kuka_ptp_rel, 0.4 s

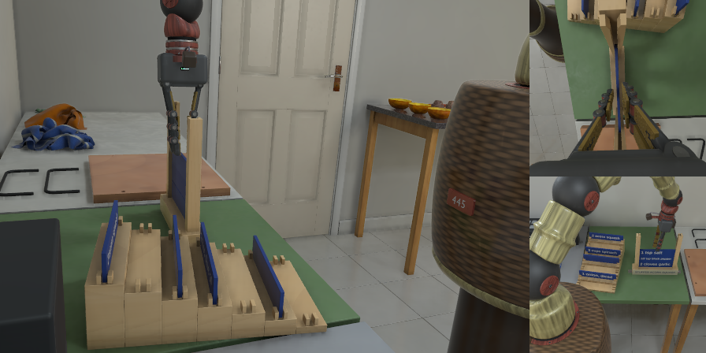R joints 34 48 17 74 8 45 46, 602 -358 986, -1 12 -99, 100 8 0, 17. Torso joints 420. Camera 732 587 1207, -30 -91 -28, -95 29 7

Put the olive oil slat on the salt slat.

PTP_REL {A1 -1.90, A2 -8.56, A3 -0.65, A4 5.11, A5 -0.19, A6 3.58, A7 3.10}
